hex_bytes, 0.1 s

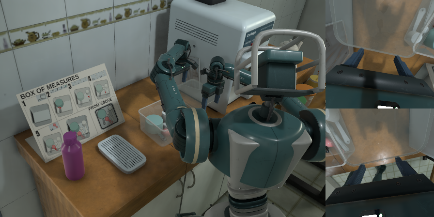R 279 819 1168, 1 100 -1, 72 0 70, 86. L 128 811 1327, 0 100 2, -72 1 -70, 86. Base. Camera 956, 4 59 80, 100 -6 0

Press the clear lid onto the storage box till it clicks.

7FD7BF78280080080038080984277C80080080037C800800800
